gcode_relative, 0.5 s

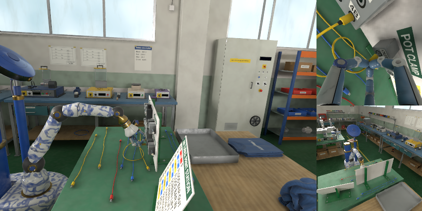R 687 27 110, 58 -3 -81, 38 -88 30, 3, tips 0 -9 133, 8 4 130, -8 6 134. Base. Camera 634 -1089 647, 13 96 -24, 99 -12 4

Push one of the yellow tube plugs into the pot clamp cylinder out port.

G91 G1 X12.7 Y1.6 Z0.0 A0.0 B0.0 C0.0 S0.0
M100 (index) -1.7 -0.3 -0.8
